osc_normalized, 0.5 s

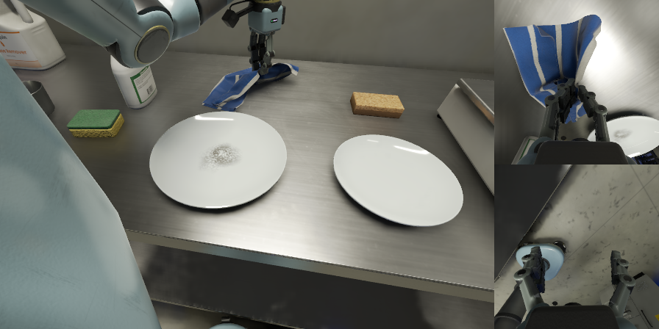R 485 -406 839, 0 0 -100, 0 -100 0, 104. L 493 526 963, 0 0 -100, -3 -100 0, 3. Camera 117 64 1240, 39 55 -73, 82 -58 0

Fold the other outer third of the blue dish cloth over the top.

[0.000, 0.000, 0.000, 0.000, 0.000, 0.000, -1.00, -0.024, 0.353, 0.076, -0.049, -0.015, 0.549, 1.00]
